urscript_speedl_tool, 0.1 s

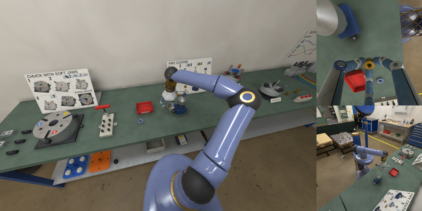R 70 540 492, 1 100 1, -59 1 -81, 21, tips 0 -18 146, 16 9 146, -16 9 146. Base. Head -5 47. Camera 667, 0 73 68, 100 0 0

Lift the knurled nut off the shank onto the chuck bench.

speedl(in_tool([0.009, -0.003, 0.185, -0.02, 0.00, 0.71]), a=5)
rq_move(244)
set_thumb([0.000, 0.000, 0.000])
set_index([0.000, 0.000, 0.000])
set_middle([0.000, 0.000, 0.000])
set_base([0.000, 0.000, 0.00])
set_head([0.00, 0.00])
